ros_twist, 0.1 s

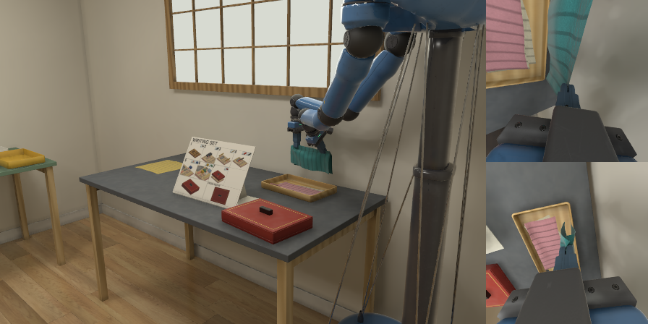R 601 -384 212, 0 0 -100, -24 -97 0, 2. L 434 -335 210, -14 -58 -80, -19 -78 59, 2. Base. Camera -344 1499 654, 55 -80 -25, -83 -56 -2

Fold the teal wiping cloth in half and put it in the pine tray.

right_twist: {linear: {x: 0.000, y: 0.000, z: 0.000}, angular: {x: 0.00, y: 0.00, z: 0.00}}
right_gripper: {position: 0.001}
left_twist: {linear: {x: -0.005, y: -0.014, z: -0.007}, angular: {x: 0.00, y: 0.00, z: 0.00}}
left_gripper: {position: 0.000}
cmd_vel: {linear: {x: 0.000, y: 0.000}, angular: {z: 0.00}}
